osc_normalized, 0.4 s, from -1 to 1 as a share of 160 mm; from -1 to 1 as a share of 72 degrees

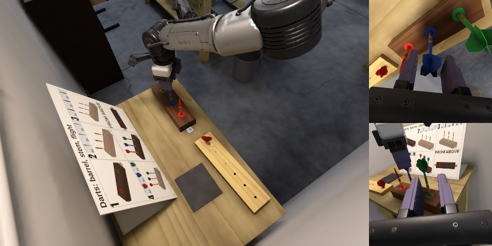R 425 -45 157, 83 54 15, 55 -84 0, 24. L 519 122 156, 0 0 -100, -68 -73 0, 38. Camera 687 592 702, -21 -47 -86, -86 50 -6

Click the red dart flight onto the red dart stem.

[0.000, 0.000, 0.000, 0.000, 0.000, 0.000, 0.48, 0.000, 0.003, 0.076, 0.000, 0.000, -0.004, 0.15]
